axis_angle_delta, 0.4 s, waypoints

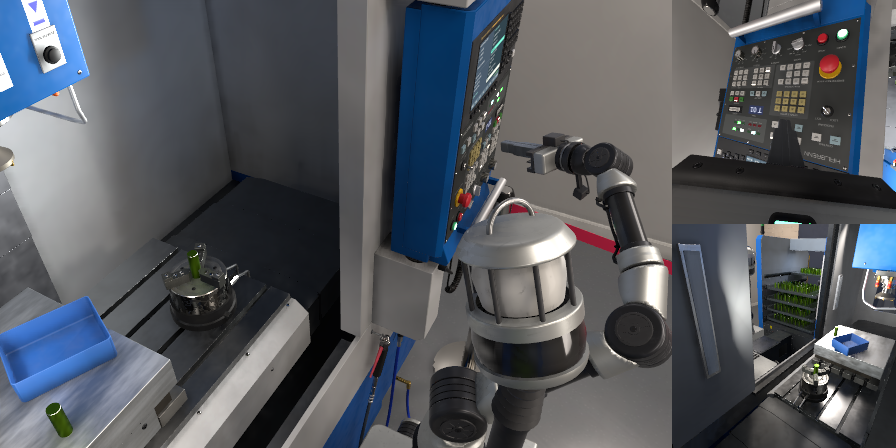R 126 -544 371, 83 -45 -34, 48 88 0, 0. Camera -105 697 1121, 38 -67 -64, -87 -49 -1

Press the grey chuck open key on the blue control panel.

position: 2.7 0.2 -0.3; rotation: -0.41 -0.27 -0.87 0.1
